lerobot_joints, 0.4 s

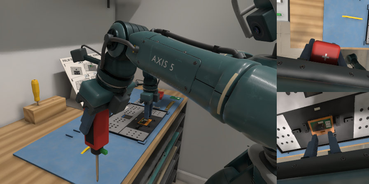R joints 79 60 -82 118 -96 91 -102, 396 -244 54, 0 0 -100, -35 -94 0, 26. L joints 118 54 -100 103 100 -74 19, 514 215 242, 38 -22 -90, -51 -86 0, 42. Torso joints 313. Base. Camera 392 595 458, 6 -94 -33, -100 -8 5
{"right_j1.pos": 78.6, "right_j2.pos": 59.9, "right_j3.pos": -81.7, "right_j4.pos": 118.3, "right_j5.pos": -95.7, "right_j6.pos": 91.4, "right_j7.pos": -101.5, "right_grip.pos": 24, "left_j1.pos": 118.1, "left_j2.pos": 54.4, "left_j3.pos": -100.4, "left_j4.pos": 103.0, "left_j5.pos": 100.5, "left_j6.pos": -73.9, "left_j7.pos": 18.6, "left_grip.pos": 38, "t1.pos": 313.3, "forward.pos": 0.0, "left.pos": 0.0, "turn_left.pos": 0.0}

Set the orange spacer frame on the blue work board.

{"right_j1.pos": 76.4, "right_j2.pos": 59.8, "right_j3.pos": -82.9, "right_j4.pos": 118.0, "right_j5.pos": -98.2, "right_j6.pos": 89.2, "right_j7.pos": -101.6, "right_grip.pos": 24, "left_j1.pos": 118.2, "left_j2.pos": 54.5, "left_j3.pos": -100.4, "left_j4.pos": 103.0, "left_j5.pos": 100.5, "left_j6.pos": -74.0, "left_j7.pos": 18.6, "left_grip.pos": 29, "t1.pos": 313.4, "forward.pos": 0.0, "left.pos": -0.1, "turn_left.pos": 0.0}
